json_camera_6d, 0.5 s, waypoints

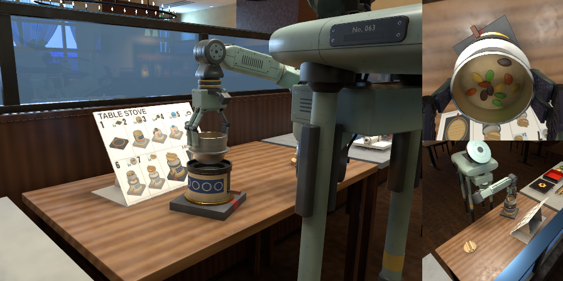R -5 1 979, -1 98 20, -82 11 -56, 96. Base. Camera 396, 0 -98 -21
{"arm": {"position": [-0.005, 0.001, 0.979], "rotation": [0.572, 0.169, -0.803, -0.820, 0.111, -0.561], "gripper": 0.096}, "base": [0.000, 0.000, 0.000]}

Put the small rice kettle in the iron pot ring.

{"arm": {"position": [-0.005, 0.040, 0.986], "rotation": [0.572, 0.169, -0.803, -0.820, 0.110, -0.561], "gripper": 0.085}, "base": [0.000, 0.000, 0.000]}
